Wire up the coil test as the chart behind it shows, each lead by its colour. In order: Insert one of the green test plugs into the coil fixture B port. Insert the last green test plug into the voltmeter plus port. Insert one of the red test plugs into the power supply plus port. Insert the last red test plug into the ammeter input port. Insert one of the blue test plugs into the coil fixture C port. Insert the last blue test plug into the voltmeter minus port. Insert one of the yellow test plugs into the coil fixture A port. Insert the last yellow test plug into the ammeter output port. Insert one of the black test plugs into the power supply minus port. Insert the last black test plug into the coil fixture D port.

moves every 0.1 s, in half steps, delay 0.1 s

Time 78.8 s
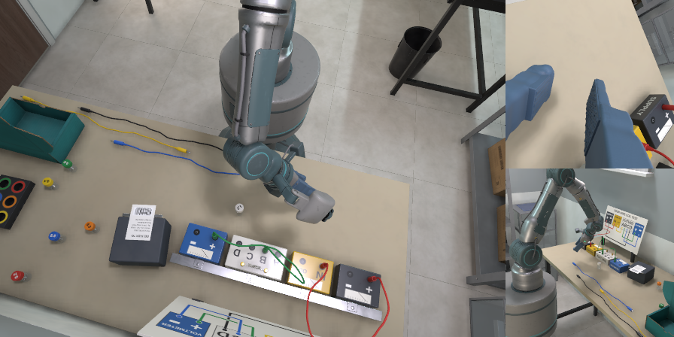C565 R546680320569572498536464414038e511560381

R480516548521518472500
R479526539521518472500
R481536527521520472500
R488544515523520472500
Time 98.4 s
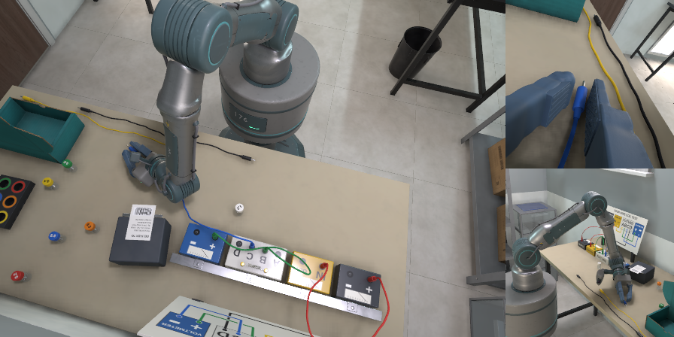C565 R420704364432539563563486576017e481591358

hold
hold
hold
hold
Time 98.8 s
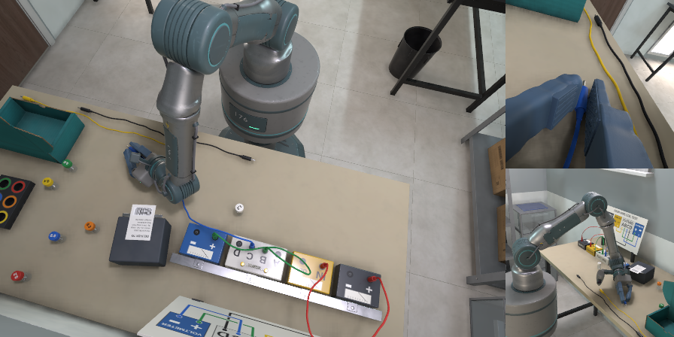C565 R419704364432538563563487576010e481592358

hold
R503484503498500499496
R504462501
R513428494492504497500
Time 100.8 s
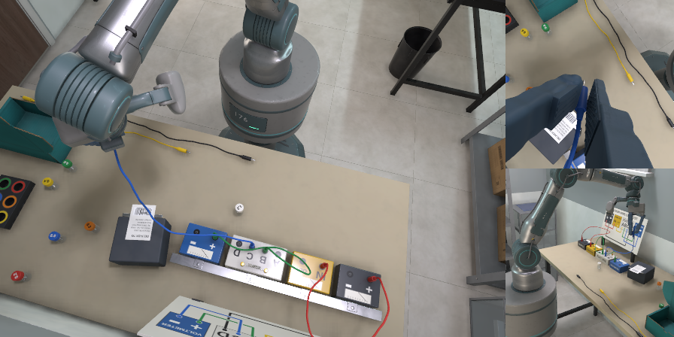C565 R439627327473590534590511542010e500557391

R544474410472516490500
R569504417469516491500
R584528428467516490500
R593546438468516488500
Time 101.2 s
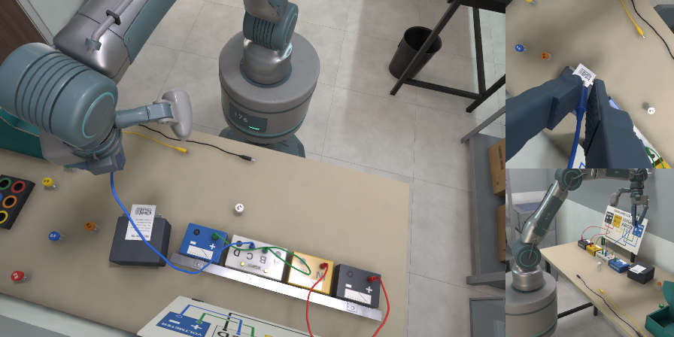C565 R449624309482597518595512529010e499560385

R593554445470516489500
R586566451470516489500
R578578461468516488500
R561594478469518486500
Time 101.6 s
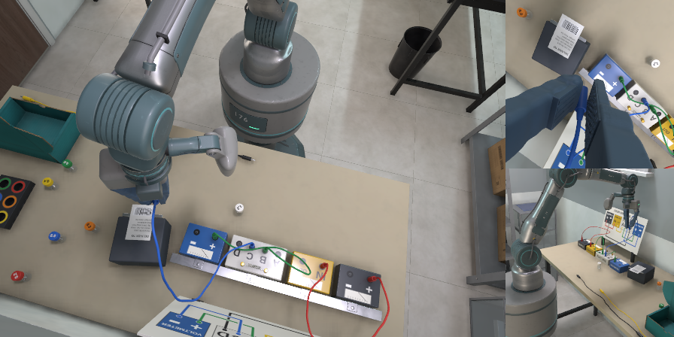C565 R468638297491600497598510515010e505557389

R545606493469518486500
R527616508468516488500
R515618516468516488500
R510620521470516489500
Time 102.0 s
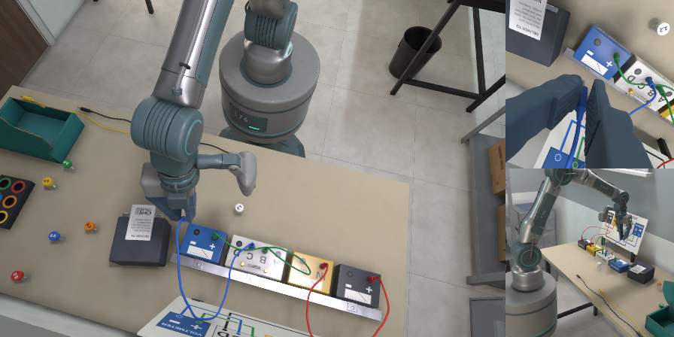C565 R475657296497598479600504503010e506555392

R505616521472516490500
R502604518476514491500
R500584513479512494500
R499560508488508498500
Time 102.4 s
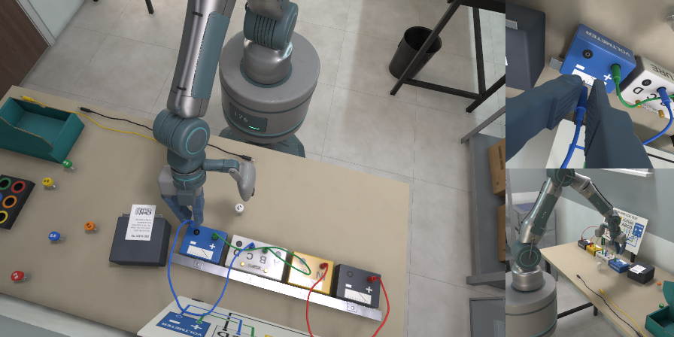C565 R476681299501592460600495492010e503557390

R500538506
R501518504
hold
R501498503
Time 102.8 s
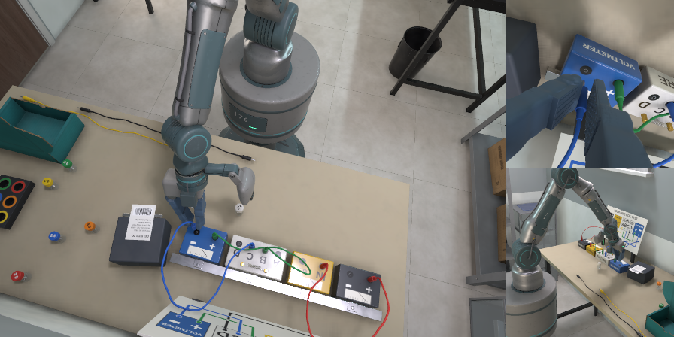C565 R475686300500591458599495490010e501558388

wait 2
R501500503
R501504503
R501506503
R500508500499500497500
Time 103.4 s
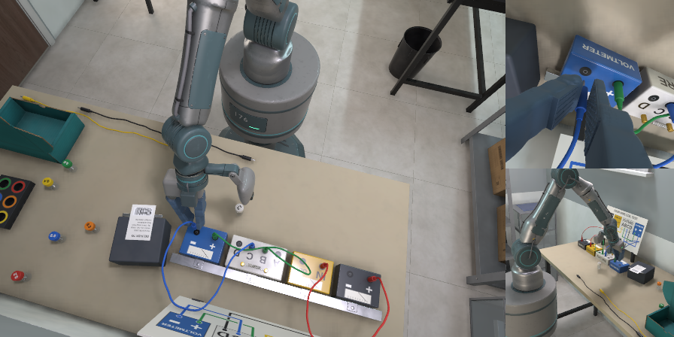C565 R475687300500591458599495490010e501558387

R500506500
R499508502
R501506503
R501508503
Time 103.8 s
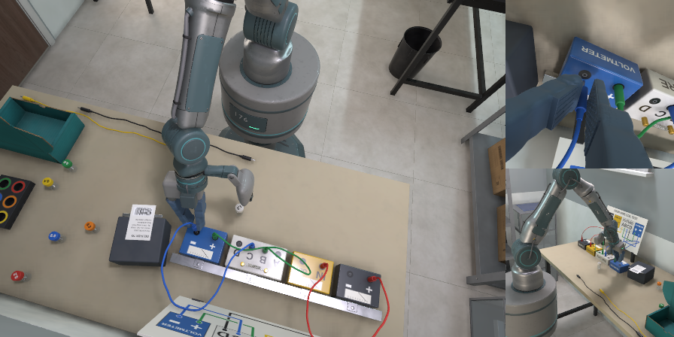C565 R475689300502591458599494490010e500559386

R500506500
R501508498
R501508498
R500510500
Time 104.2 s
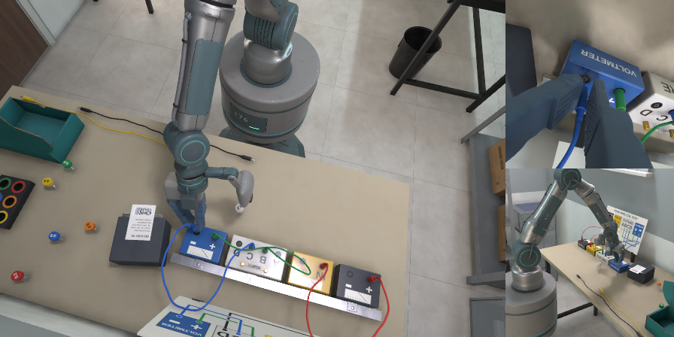C565 R475691299501591458599494490010e500560384

R499508502
R501508503
R501508503
R499498502500500500500
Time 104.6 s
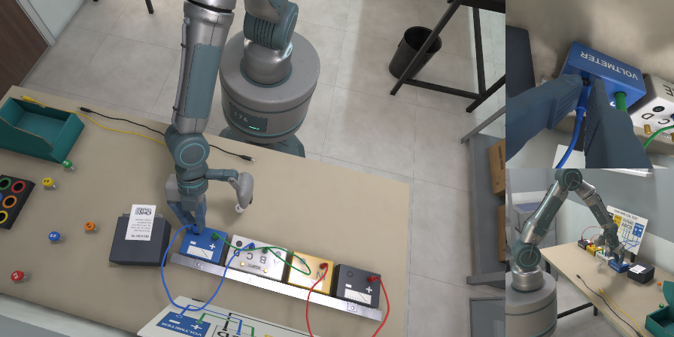C565 R475692299501590457599494490010e499561383

hold
R499494502
hold
hold
hold
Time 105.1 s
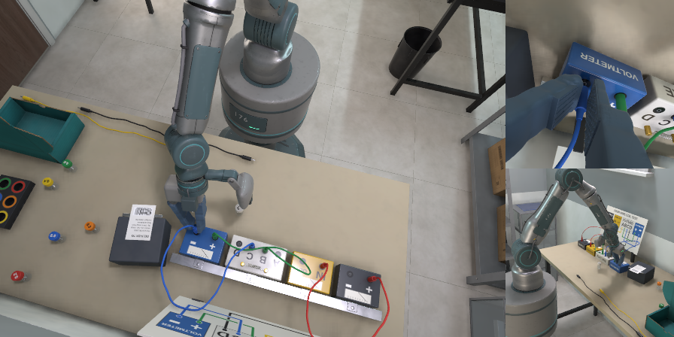C565 R475692299502591458599494490010e499561384

R501500504500500500500
R501504504
R502508505
R502514505
R502518505
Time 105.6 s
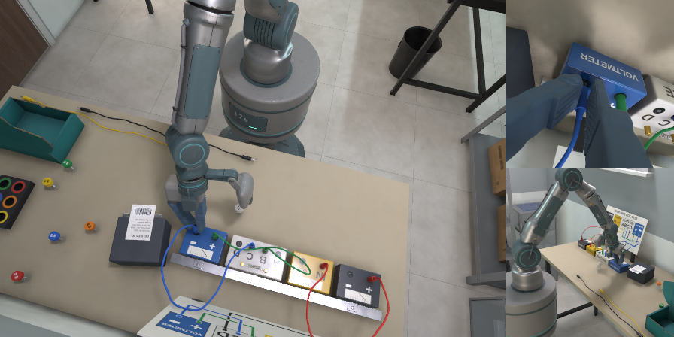C565 R475693299501590457599494490010e499561383

R502518507
R502522507
R502526507
hold
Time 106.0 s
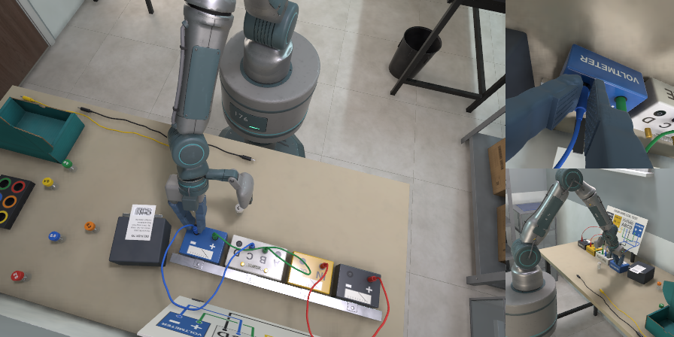C565 R475694299501590456599494491010e499562383

hold
hold
hold
hold
R502522507
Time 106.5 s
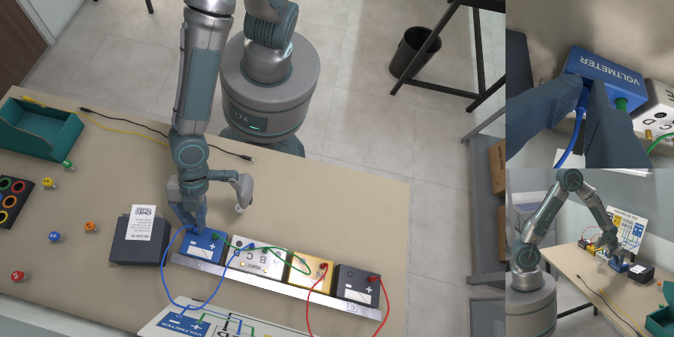C565 R475694299501590456599494491010e499562382

R502526507
hold
hold
hold
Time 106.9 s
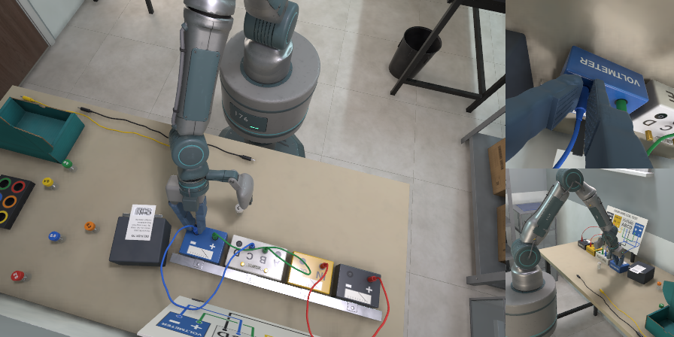C565 R475695299501590456599494491010e498562382

R504508508
R504496508505500498510
R504494508503500497508
hold
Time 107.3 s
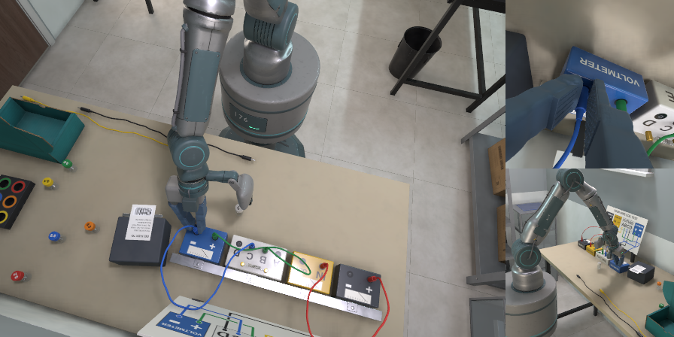C565 R475694299502590457599494491017e499562383

hold
R501496503
R502488501
R504478501500502500500
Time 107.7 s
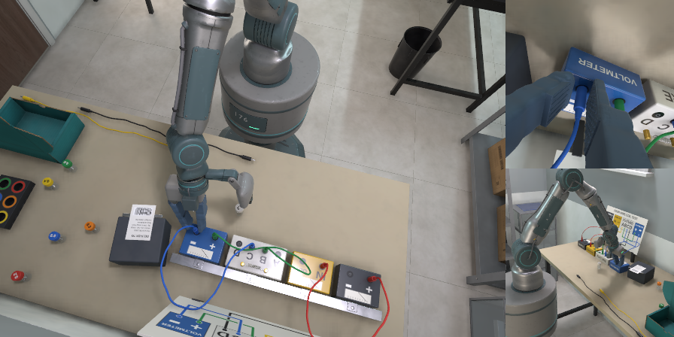C565 R476693300502591458599493491018e499561383

R505462504505506493500
R505450508507512486500
R500446517512518479500
R499446527516522474500
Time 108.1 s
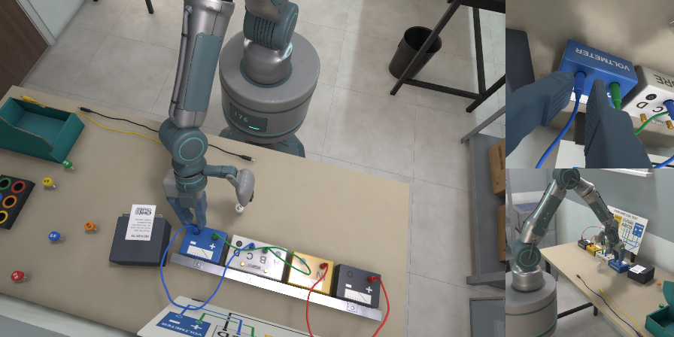C565 R476685301507592462597486483018e500558388

R494454538517522472500
R492458544517522472520
R489464547517522472500
R489466547517522472500
